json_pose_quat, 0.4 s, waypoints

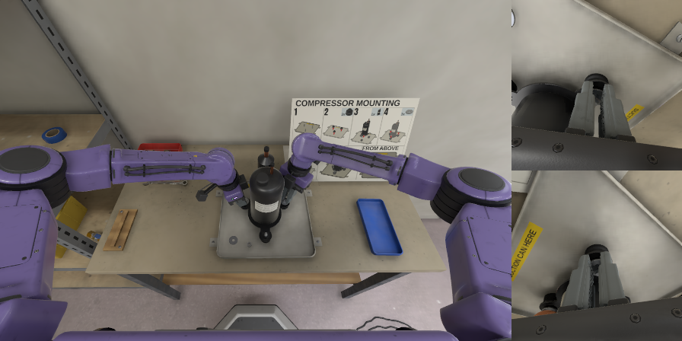R 498 -106 41, -18 16 -97, -66 -75 0, 12. L 485 48 41, 7 -23 -97, 96 28 0, 12. Base. Head 0 52. Camera 126 0 665, 62 0 -79, 0 -100 0
{"right": {"position": [0.498, -0.106, 0.041], "rotation": [0.044, -0.928, 0.352, 0.111], "gripper": 0.012}, "left": {"position": [0.485, 0.048, 0.041], "rotation": [0.095, 0.594, 0.796, -0.072], "gripper": 0.012}, "base": [0.000, 0.000, 0.000], "head": [-0.001, 0.908]}

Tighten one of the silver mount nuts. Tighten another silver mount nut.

{"right": {"position": [0.495, -0.110, 0.042], "rotation": [0.063, -0.852, 0.510, 0.104], "gripper": 0.000}, "left": {"position": [0.490, 0.049, 0.041], "rotation": [0.083, 0.724, 0.679, -0.089], "gripper": 0.000}, "head": [0.002, 0.905]}
